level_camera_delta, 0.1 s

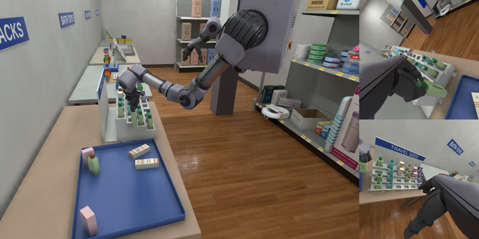R 88 274 1376, 0 100 0, -88 0 48, 96, tips 15 -12 123, 26 105 124, 5 106 125, -16 106 122, -40 102 103. L -243 499 1140, -19 98 7, -18 4 -98, 14, tips 15 -32 124, 22 -62 125, 5 -60 125, -12 -42 56, -28 -40 51. Base. Camera 742, 1 44 90, 100 -3 0

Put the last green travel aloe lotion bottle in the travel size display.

R500500500500500500500 L480494556500494500486t501488496i499505498m500505497r500500500l500500500 B500500500
